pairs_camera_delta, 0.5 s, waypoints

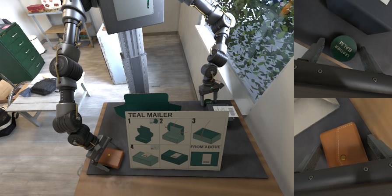R -173 301 685, 60 67 43, -36 71 -60, 106. L 401 27 879, 18 90 40, -96 25 -14, 80. Base. Camera 731, -7 -67 -74

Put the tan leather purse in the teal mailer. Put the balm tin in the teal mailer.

R: position x=-1 y=+0 z=+0 rotation rx=+0.2 ry=-0.7 rz=+0.1 grip=-34 | L: position x=-1 y=-1 z=+0 rotation rx=-0.1 ry=+0.4 rz=+0.3 grip=-36 | base forward=-1 left=+0 turn_left=+0.0
